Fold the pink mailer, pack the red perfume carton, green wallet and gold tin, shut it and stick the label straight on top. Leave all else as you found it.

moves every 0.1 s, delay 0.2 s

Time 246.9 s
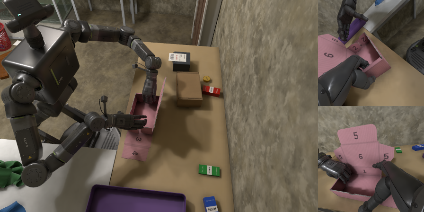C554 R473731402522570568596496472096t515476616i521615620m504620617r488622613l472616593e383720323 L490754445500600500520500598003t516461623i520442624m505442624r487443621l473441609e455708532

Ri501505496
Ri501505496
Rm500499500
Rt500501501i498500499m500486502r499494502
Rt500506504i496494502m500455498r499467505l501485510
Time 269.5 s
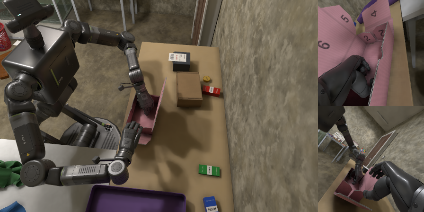C554 R475717369513574566513433573051t515513625i521580626m504579625r487578622l472579609e394703318 L485762429500600500451500587015t517474606i517432607m506456574r490460566l479461560e455714527

R498505486503500499500t500510500i500494500m500494500r500495500l501496500e499508503
R498507487502500500500t500504500i500495500m500497500r500497500e501510505
R499510488502500500500t500505500l500498500e501512506
R499511489502500500500t500506498i500495499m500497499
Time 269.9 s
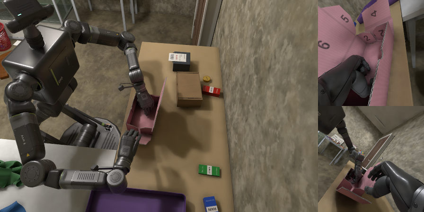C554 R474718362514570570512428569022t515527625i521564626m504564626r487565622l472567609e393705318 L485762429500600500451500587015t517474606i517432607m506456574r490460566l479461560e455714527

R499512490502499500500t500502500i500499500m500499500r500499500
R499512490502500500500t500501500
R499513491502500500500m500501500
R499514492502500500500i500501500
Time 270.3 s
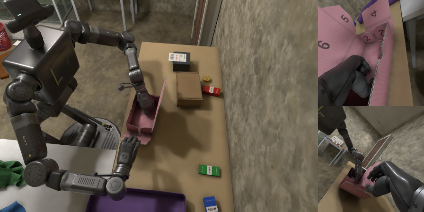C554 R474723357514568572512426567013t515533624i521560625m504561625r487563622l472565609e393709320 L485762429500600500451500587015t517474606i517432607m506456574r490460566l479461560e455714527

R500513494
R500513495501500500500 Li498487506
R500512497501500500500
R500513499501500500500
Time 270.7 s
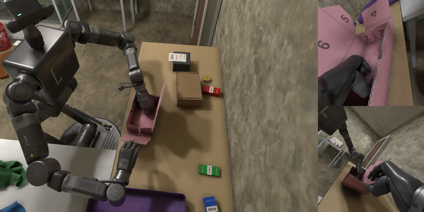C554 R473728354514566574512424564015t515532624i521562626m504562625r487563622l472565609e394711322 L485762429500600500451500587015t517474606i517432607m506456574r490460566l479461560e455714527

R501512502 Li497487506
R501512503
R501511504
R501512505
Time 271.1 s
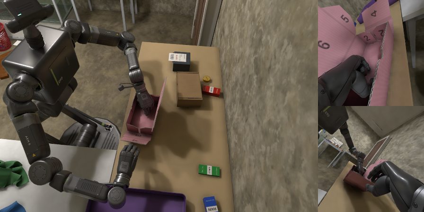C554 R473733353514565575512424563015t515532624i521562626m504562625r487563622l472565609e395713323 L485762429500600500451500587015t517474606i517432607m506456574r490460566l479461560e455714527

R502511506
R502512506
R502512506
R502511508
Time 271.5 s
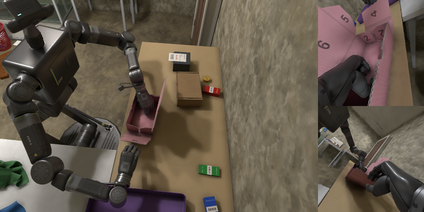C554 R473737355514565575512424564015t515532624i521562626m504562625r487563622l472565609e396715325 L485762429500600500451500587015t517474606i517432607m506456574r490460566l479461560e455714527

R503505518e499503502
R505499530e497504501
R507495537e498505502
R507496539e499507504
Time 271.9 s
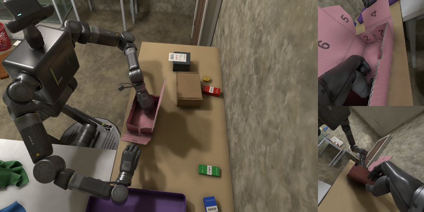C554 R474742358514565575512424564015t515532624i521562626m504562625r487563622l472565609e396717326 L485762429500600500451500587014t517474606i517432607m506456574r490460566l479461560e455714527

R507495538e501507505
R507496537e503507506
R507496534e504506507
R506497532e505505507 Li498488506
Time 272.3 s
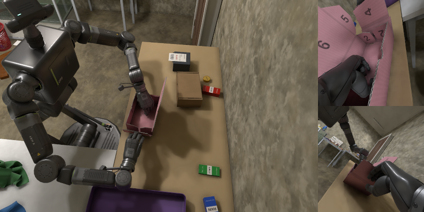C554 R477740374514565575512424564015t515532624i521562626m504562625r487563622l472565609e396719327 L485762429500600500451500587015t517474606i517432607m506456574r490460566l479461560e455714527

R505500528e504504506
R504503524498500500500
R504504519496500500500
R503505515493500501500
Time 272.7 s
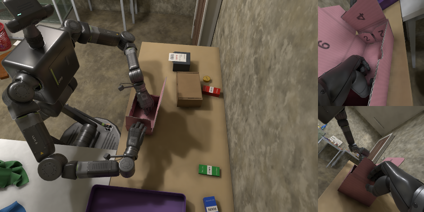C554 R479739385514565575512424564015t515532624i521562626m504562625r487563622l472565609e397721330 L485762429500600500451500587015t517474606i517432607m506456574r490460566l479461560e455714527

R503506511488500502500
R502505509484500503500i500504501
R502504507481500503500m500501501
R502505506481500504500i500504501
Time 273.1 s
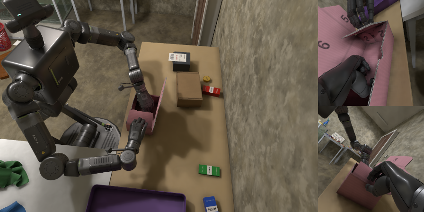C554 R480741392513571569513430570014t515532624i521559625m504562625r487563622l472565609e399720330 L485762429500600500451500587015t517474606i517432607m506456574r490460566l479461560e455714527

R501506505480500504500i500501500
R501506505481500504500i500499500
R501506504481500504500m500502502e512480497
R501506504482500503500e513480498
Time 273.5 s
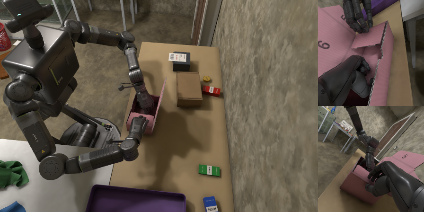C554 R480742394509587549515450585016t515531624i521564626m504561625r487563622l472565609e402713328 L485762429500600500451500587015t517474606i517432607m506456574r490460566l479461560e455714527

R501504502487500502500
hold
hold
Li498489506
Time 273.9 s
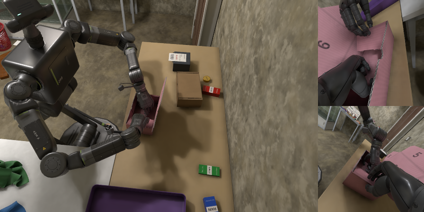C554 R481743394506596528517471594018t515530625i521562626m504563626r487563622l472565609e407706327 L485762429500600499451501587015t517474606i517431608m506456574r490460566l479461560e455714527

Rt500502500m499499500
R501506500496500502500t500503500
R501508501490500503500
R501509501485500503500t500503499m500498500
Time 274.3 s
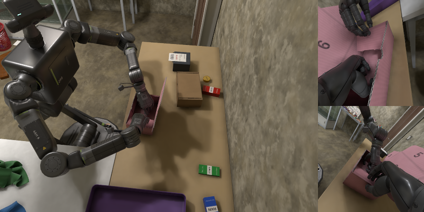C554 R481743394506596527517472595018t515530625i521562626m504564626r487563622l472565609e407706327 L485762429500600500451501587015t517474606i517431608m506456574r490460566l479461560e455714527

R500510501483500503500 Li498490506
R500513500485500503500m501498499
R500516500489501503500t500503499i500499499m501497499
R500519498493501502500t500504499
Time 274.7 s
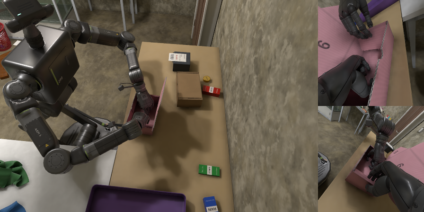C554 R481745395503599512518488598018t515531625i521563626m503564626r487563622l472565609e411702328 L485762429500600499451501587015t517474606i517431608m506456574r490460566l479461560e455714527

R500520497496500501500i500498499
R500517497497500501500
R500512496i500499500m500498499l500498500
Rt501507498i500497499m500497499l500495500
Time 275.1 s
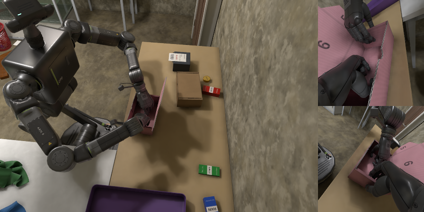C554 R481751395501600501518498598019t515530624i521564625m504564626r487563622l472565609e413702330 L485762429500600499451501587015t517474606i517431608m506456574r490460566l479461560e455714527

Rt502513497i500494499m500496499r500499500
Rt502518495i499491498m500494499r500498499
Rt503524492i499488497m500492498r500497499
R500505495t504531487i499483494m500489496r501495499 Li498491506
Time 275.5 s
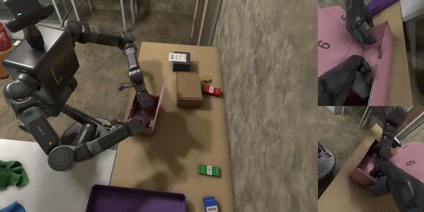C554 R481752395501600500518499598019t515530624i521564625m504564625r487564622l472560609e414703330 L485762429500600499451501587015t517474606i517431608m506456574r490460566l479461560e455714526

R500503495t504532487r501496499
R500501496t504531486r501496499
R500499496r500496499
R500498496
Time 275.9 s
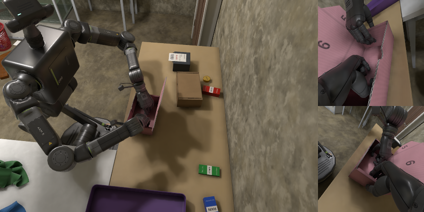C554 R481752395501600500518499598016t515532624i521563625m504564625r488563622l472560609e413702330 L485762429500600499451501587015t517474606i517432608m506456574r490460566l479461560e455714526

R500497496
R500496497
L499509502
hold
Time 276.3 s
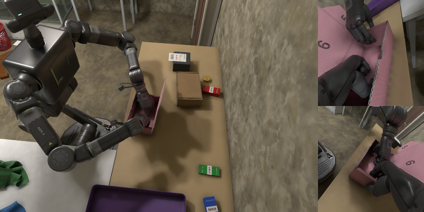C554 R480752394501600500518500598016t515533624i521563625m504564625r487563622l472560609e413702330 L485762429500600499451501587015t517474606i517432608m506456574r490460566l479461560e455714526

hold
hold
R500495498 Li497490505
Rt504529487i500483494r501495498
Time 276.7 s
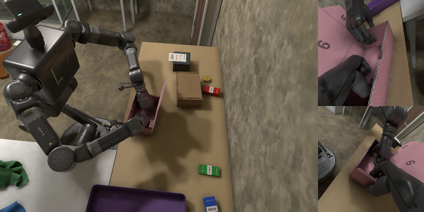C554 R480752394501600500518500598016t515533624i521563625m504564625r487563622l472560609e413702330 L485762429500600499451501587015t517474606i517432608m506456574r490460566l479461560e455714526

R501494498
R501494498
Rt503530487i498483494m501490497l500498500
hold
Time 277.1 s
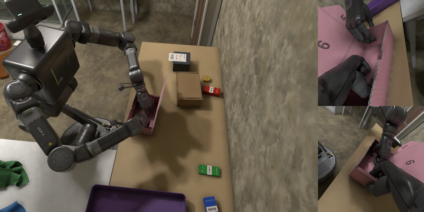C554 R480751394500600500518500598013t515534624i522562625m504562625r488562621l472560609e413702330 L485762429500600499451501587014t517474606i517432608m506456574r490460566l479461560e455714526

R500496501
Rt504526488i500486494m500492497l501498500 Li497489506
hold
Rt504527488i500486495l501497499
L500499500500500500500
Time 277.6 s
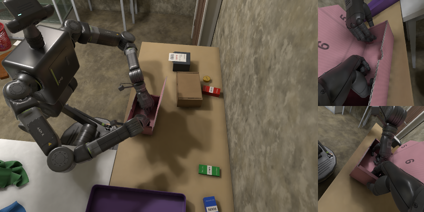C554 R480751393500600500518500598004t515538623i520557624m504557624r488559620l472558610e413702330 L486762429500600499451501587014t517474606i517432607m506456574r490460566l479461560e455714526

hold
hold
hold
Li499494502
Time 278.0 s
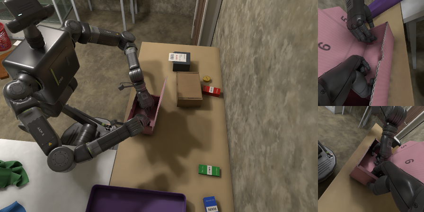C554 R481750393500600500518500598004t515538623i521557624m504557624r488559620l472557609e413702330 L486761428500600498451502587016t517474606i516429610m506456574r490460566l479461560e455714527

L499499500500500500500
Li499495501
Li499497501
Li500500499
Rl500499500 L499499500500500500500i500501499
Li500503499
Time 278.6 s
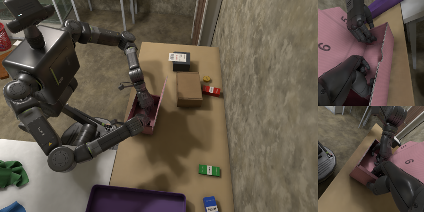C554 R481750394500600500518500598004t515538623i521557624m504557624r488559620l472557609e413701330 L486761428501600498452502587018t517474606i516426611m506456574r490460566l479461560e455714527

Li501504499
Li501504498
Lt499502500i500501498
R499502500 Li500500499
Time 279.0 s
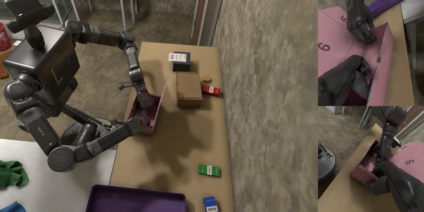C554 R481750394500600500518500598004t515539623i521557625m504557624r488558620l472557609e413701330 L486761428500600498451502587016t517474606i516428610m506456574r490460566l479461560e455714527

R499505500
R499508500 L499497502503500501500t500501500
R499509500 L498494503504499502500
R499507500m501494498l500498500 L498487503
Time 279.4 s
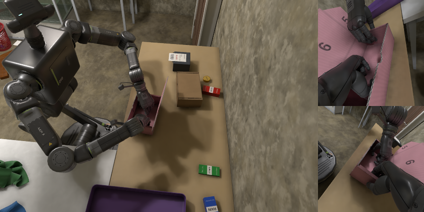C554 R481751394500600500518500598004t515539623i521557625m504557624r488558620l472557609e413702330 L486761428500600498451502587017t517476606i517430608m506456574r490460566l479461560e455714527

L498480502
L500480501
Ri499486494l500500499
hold
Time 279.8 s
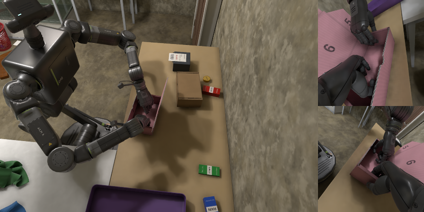C554 R481752394501600500518500598004t515539623i521557625m505557625r488558620l472556610e413703330 L485756429499600501451498587018t517476606i517430608m506456574r490460566l479461560e457711526

hold
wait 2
L501500500
hold
Rt502526488l500499500
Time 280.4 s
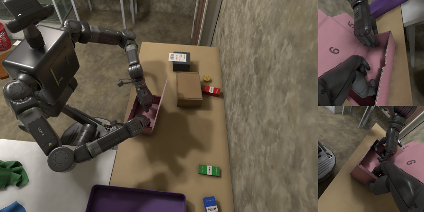C554 R481752394501600500518500598004t515539623i520557625m505557625r488558620l472557609e413703330 L485754429499600501451498587018t517476606i517430608m506456574r490460566l479461560e457710526

hold
L500499500
hold
L499497499500504498500t501496500i501504500
L496489498501516493500t501491500i501510500
L493481496501527488500t501489500i502512500
L492477495501532486500t500491500i500505500
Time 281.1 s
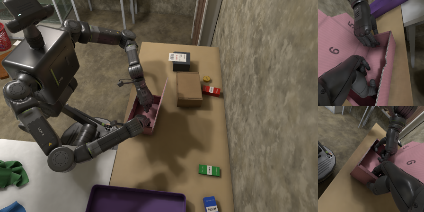C554 R481752394501600500518500598004t515539623i520557624m505557625r488558620l472557609e413703330 L485754429499600501452498588017t517475606i517431608m506456574r490460566l479461560e457710526

L491478495502533485500t500497500i500501499
L491479494502532485500t500502498i501505497m500500499r500500498l500500499
L488480489501530483500t500505500i500503500m500501500r500500499l500501500
L484485477499521479500t500499500i500502501m500501500l500501500
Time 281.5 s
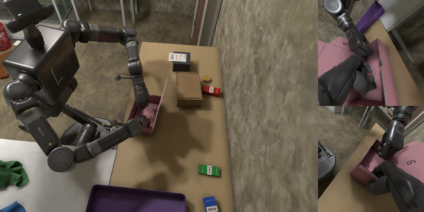C554 R481752394501600500518500598004t515539623i520557625m505557625r488558620l472557609e413703330 L483747427515599500484502599001t518465607i518440608m506456574r490460566l479461560e459705527

L479491464498511475500m500500501r500500501
L476496454496504473500t500496500m500499500
L478498454495501476500t500496497i501505497m500499499r500500499l500499499
L484504461496500485500t500501500i500500499r500500499
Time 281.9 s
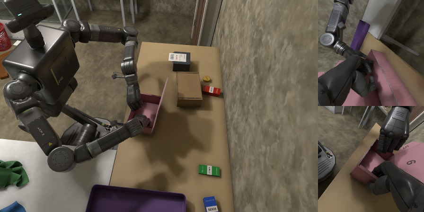C554 R481752394501600500518500598004t515539623i520557624m505557625r488558620l472557609e413703330 L478740418544590491521500598001t518466606i518443608m506457574r490460566l479462560e462704523

L493508473498500494500t500499500i500501500m499500500r499500500
L499512486t500500502i500498502m500500501r500500501l500500501
L500512496i500499501
L500511502
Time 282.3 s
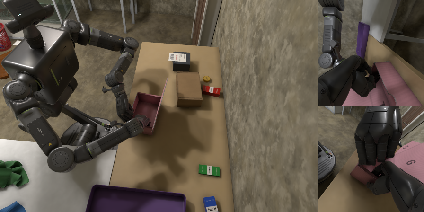C554 R481752394501600500518500598004t515539623i520557625m505557625r488558620l472557609e413703330 L472741403562577487521499598000t518464606i519444607m506456573r490460565l479461559e462712508

L500509503
L500511503
L500513503i500499502
L500516504
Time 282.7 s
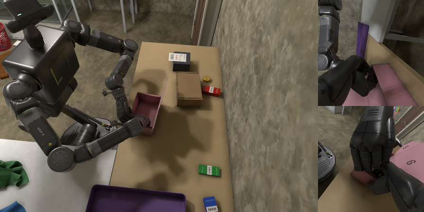C554 R481752394501600500518500598004t515539623i520557625m505558625r488558620l472557609e413703330 L472743401563576485522501598000t518463607i519444607m506456574r490460566l478461560e461714508

Rt502525489r500498500l501498500 L500517504i499498503
L500517504i499497503
Le499502501
hold
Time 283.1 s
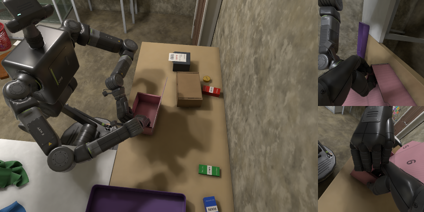C554 R481752394501600500518500598004t514539623i520558625m505558625r488559620l471557609e413703330 L472744401563576484522503598000t518463607i519444606m506456574r490460566l478461560e460715508

Rt503524489i501485493r500497499 Li499497504
hold
Li499497505
R501500500500500500500i498486494 Li499496505
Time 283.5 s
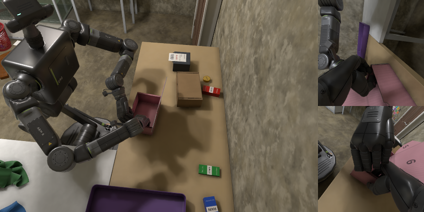C554 R481752394501600500518500598004t514539623i520558625m505558625r488558620l472557610e413703330 L472744401563576483522503598000t518463607i519444606m506456574r490460566l478461560e460714509

hold
Li499496505
hold
hold
R501500500500500500500
Li499495505
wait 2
Rt501515494i500491496m500496498r500498499l500499500 L500508503504499500500t500505500i498490505
Rt500503500i500498500m500499500r500499500l500499500 L500498504t499510501i497483504
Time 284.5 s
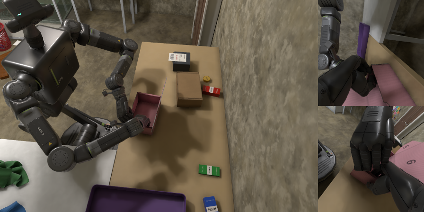C554 R481752394501600499518500598004t515539623i521558624m505558625r488558620l472557610e413703330 L472744401562576483522503597000t518463607i519443608m506456574r490460566l478461560e460714509

Rt500499500i500501500m500501500r500501500l500501500 L501490508504500502500t499510500i497481503
Rt500499500i500502500m500502500r500502500l500502500 L502483513503500505500i498484500
Rt500499499i500503500m500503500r500503500l500502500 L502479520502499508500t500503499i500495498
R498498501t500498499i500503500m500503500r500503500l500503500 L502480526502498510500i501506497
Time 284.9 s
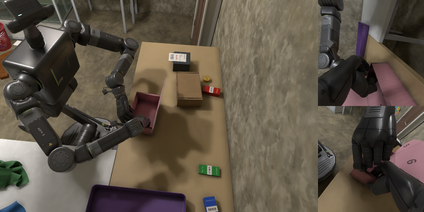C554 R481752393501600500518500598007t515537624i521558625m505558625r488558621l472557610e413703330 L472743403561578486521501598013t517471607i516429611m506456574r490460566l478461560e461713509

R498489502500502501500t500491500i500508500m500507500r500508501l500509500 L505484530502495513500i501509498
R499477503500503501500t500486501i500513501m500512500r500510501l500512500 L508489530502492515500
R500464502500503500500t500482501i500517501m500513500r500516501l500515500 L510494525501487516500
R499457499500505500500t500481501i500518500m499515500r500519500l499519500 L511496521500484515500
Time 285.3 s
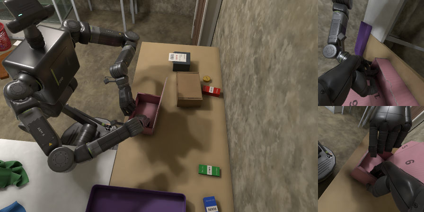C554 R481750394500600500519500598019t515531623i521565625m505565625r488565621l472564610e413702330 L474735414549587491517501599016t517475606i517430608m506456574r490460566l478461560e463706516

R495464490500513500500t500481500i500518500m499516500r500516501l500518499 L511499516500481514500
R492475481500522500500t500481500i500518500m500518500r500517500l501516497 L511500515500480513500
R489486474500529500500t500482500i500516500m500520500r500518500l501514496e470488474 L511500514500480513500
R489490472500532500500t501485499i500511499m500519500r500516499l500513495e468488475 L512502512499481513500
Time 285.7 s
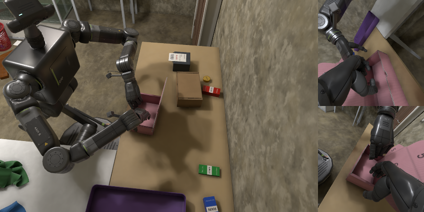C554 R481737393500600500528500596058t515511625i521586626m504582625r488584622l472584610e413696327 L477734421533594499498502600015t517474606i517432608m506456574r490460566l478461560e462704522

R489493473500532500500t500489498i500506499l500509496e468490478 L516515503493484516500
R490493476500530500500i500505499r500506500l499507496e473491483 L517529494488488517500
R491493478500528501500t500497499 L513537493490494513500
R494493479500528502500r500502500 L505537496
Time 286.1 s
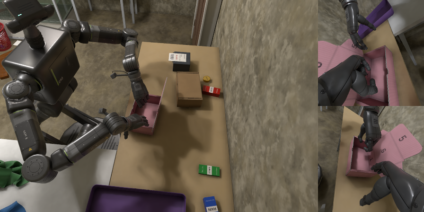C554 R476732381501600499568500573096t515489623i521603625m504606626r488604622l472602604e400692317 L482738424510599500470503595015t517474606i517432608m506456574r490460566l478461560e461705523

R499493481499526505500 L500537499
R504492485498525508500 L499536500
R512492490497523512500 L499532501
R518493493496522515500 L499526501e495508500
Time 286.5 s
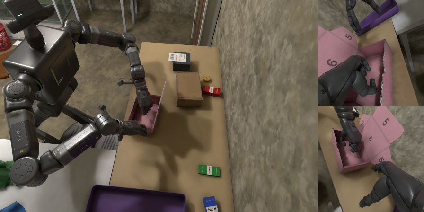C554 R474730372496600499590504543096t515488623i521605625m504606626r488607622l472602603e393689313 L484754422502600494467506594015t517474606i517432608m506456574r490460566l478461560e457713523

R523493496496520518500 L499520501
R525492497496520519500 L500516501
R525492497496519520500l500502499 L499512501500499500500
R525493497496518519500 L499512502t499502502i500502499
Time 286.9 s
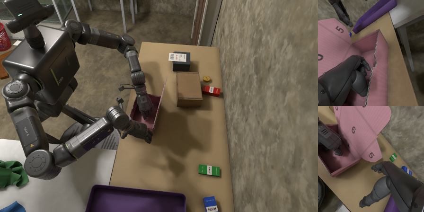C554 R481727369474597499596526515096t515488623i521605625m504606626r488607622l472602603e405686319 L484762422502600494467507594016t517475605i517432608m506456574r490460566l478461560e454717523

R517496498497512512500 Lt500497501i501507498m500500498r500500498l501500498
Lt501492500i502511496m500500497r500500497
Lt501489500i502511496m500500497r500500497l501500497
Lt501493501i501504499m500500497r500500497
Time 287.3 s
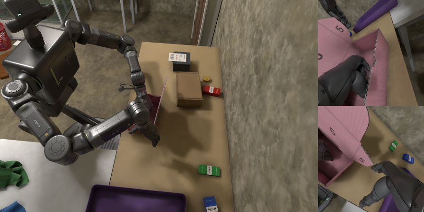C554 R488724368454589503589546494096t515488623i521605625m504606626r488607622l472604602e420682330 L485763423503600494466507594012t517474603i518436606m506456573r490460565l479461559e454718523

Lt501506505i498490504m500500502r500500502l500500502
R501499500500500500500 L499509501t501510505r500500502l500500502
Lt501512506i498490503
R500499501 Lt501512505i499494502m500500502r500500502l500500501
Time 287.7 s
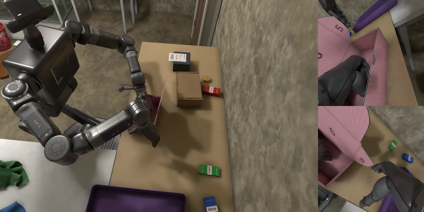C554 R488724368455589503589545494096t515488623i521605625m504606626r488607622l472604602e420682330 L485763422502600494466506594003t517466602i519441605m506456571r490460563l479461557e454718523

Lt501512506i499495502
Li499496502
Lt501512506
hold
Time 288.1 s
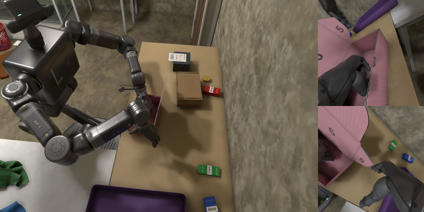C554 R488724368455589503589545494096t515488623i521605625m504606626r488607622l472604602e420682330 L485763421503600494466507594012t517471604i517431607m506456574r490460566l479461559e455718522

Lt502513506
Lt502514506
Li500499501
R500499502 Lt502515505
R504499517 Li500500501
R509499534500499500500 Lt502515505
R498500535500499497500e507501508 Li500502500
R480502522499500492500e489502488 Lt502511503i500502499
